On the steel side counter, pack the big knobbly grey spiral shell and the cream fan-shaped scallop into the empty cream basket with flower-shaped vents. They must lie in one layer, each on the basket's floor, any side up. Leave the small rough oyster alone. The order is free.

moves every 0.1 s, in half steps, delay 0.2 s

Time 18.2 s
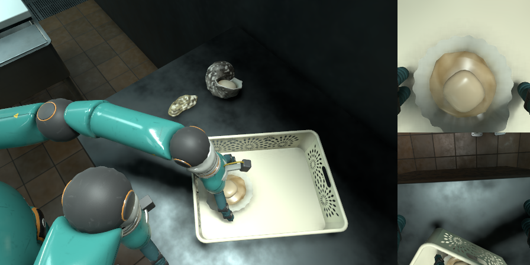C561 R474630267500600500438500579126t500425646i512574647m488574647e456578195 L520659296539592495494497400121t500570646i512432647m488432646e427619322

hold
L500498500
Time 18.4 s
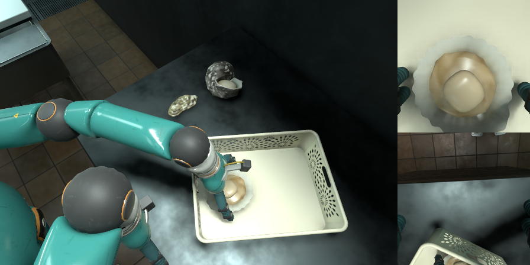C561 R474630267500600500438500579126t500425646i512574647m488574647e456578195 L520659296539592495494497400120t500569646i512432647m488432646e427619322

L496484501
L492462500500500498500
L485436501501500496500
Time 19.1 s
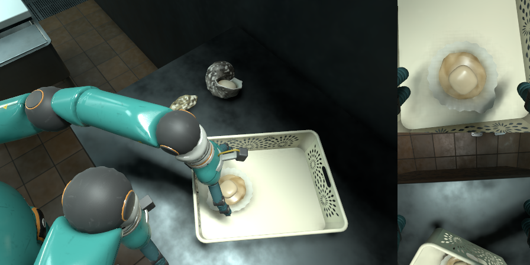C561 R474630267500600500438500579126t500425646i512574647m488574647e456578195 L516643297541591495494497400121t500569646i512432646m488432646e425612325

L482470592498518491500
L483490609498518489500
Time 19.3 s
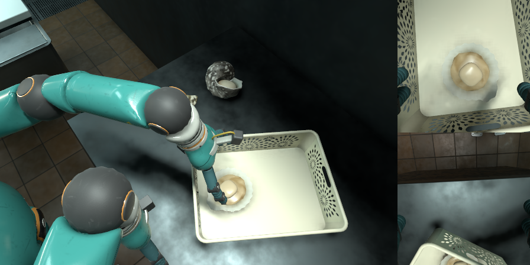C561 R474630267500600500438500579126t500425646i512574647m488574647e456578195 L514634302543590494490498400121t500569646i512431646m488432646e423607329

L485496609499518485500
L485498607499520484500
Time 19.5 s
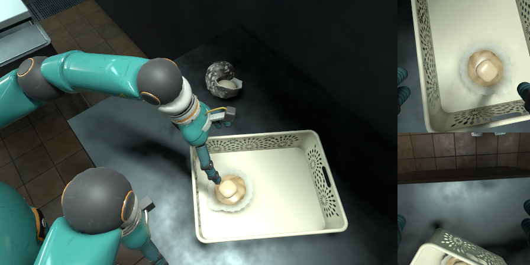C561 R474630267500600500438500579126t500425646i512574647m488574647e456578195 L512632313546588490483498401121t500569646i512431646m488432646e420606340

L483500607497520483500
L483504607499518485500
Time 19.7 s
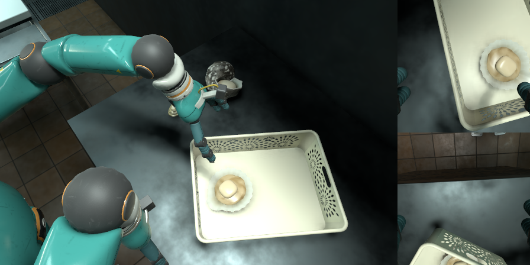C561 R474630267500600500438500579126t500425646i512574647m488574647e456578195 L510631325550585487477499403121t500569646i512431646m488432646e416608352

L485506607499518484500
L485508607499518484500
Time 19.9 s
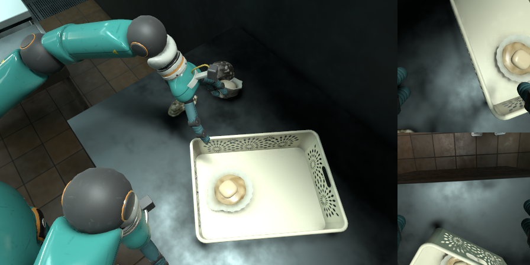C561 R474630267500600500438500579126t500425646i512574647m488574647e456578195 L509631337555582482469499405121t500569646i512431646m488432646e411611363

L485512607499516484500
L485514607501516482500
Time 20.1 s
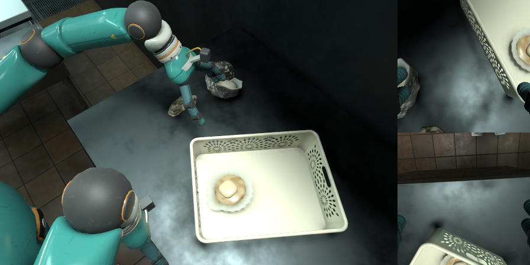C561 R474630267500600500438500579126t500425646i512574647m488574647e456578195 L507632348558578478463501407121t500569646i512431646m488432646e406615370

L486516605501516482500
L486514601501516482500
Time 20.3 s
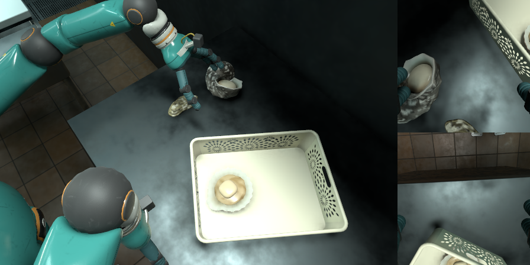C561 R474630267500600500438500579126t500425646i512574647m488574647e456578195 L506633360562574474457504410121t500569646i512431646m488432646e402618376

L487514597501514482500
L489512577501512486500
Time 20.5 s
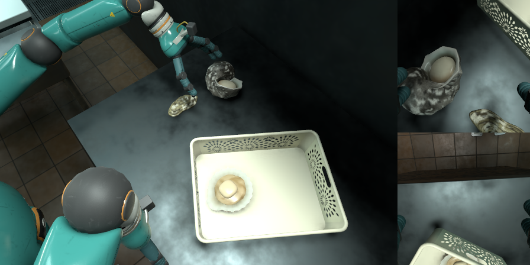C561 R474630267500600500438500579126t500425646i512574647m488574647e456578195 L505635371565570470452507412121t500569646i512431646m488432646e399622380

L494510554502508490500
L497506528
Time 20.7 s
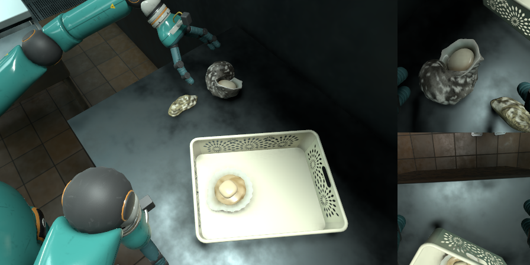C561 R474630267500600500438500579126t500425646i512574647m488574647e456578195 L503636382568566467449510415121t500569646i512431646m488432646e397625383

L498502510500502498500
hold
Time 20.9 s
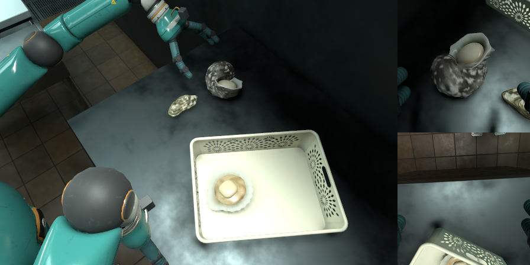C561 R474630267500600500438500579126t500425646i512574647m488574647e456578195 L503637386569564466447513416121t500569646i512431646m488432646e397627383

hold
hold
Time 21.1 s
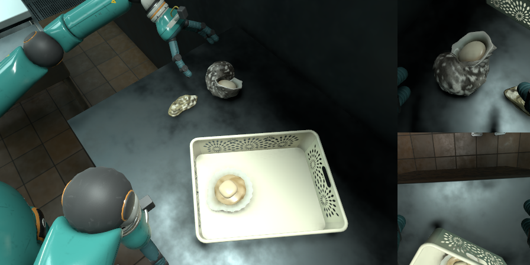C561 R474630267500600500438500579126t500425646i512574647m488574647e456578195 L503637387569563465446513417121t500569646i512431646m488432646e397627383

hold
L509512498
L519526496496500497500
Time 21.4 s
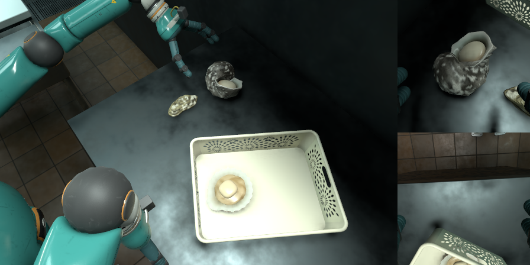C561 R474630267500600500438500579126t500425646i512574647m488574647e456578195 L503637387569563465446513417121t500569646i512431646m488432646e397627383

L530546494495502493500
L538556491494502491500
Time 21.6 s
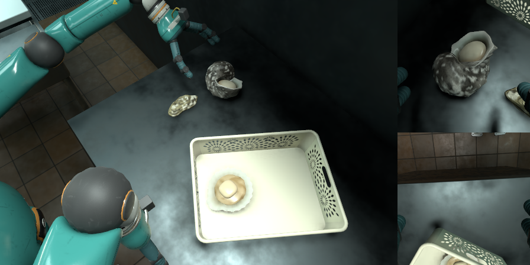C561 R473630267500600500438500579126t500425646i512574647m488574647e456578195 L504639386569563465446513417121t500569646i512431646m488432646e397627383

L541554488495500493500
L542546484497500495500
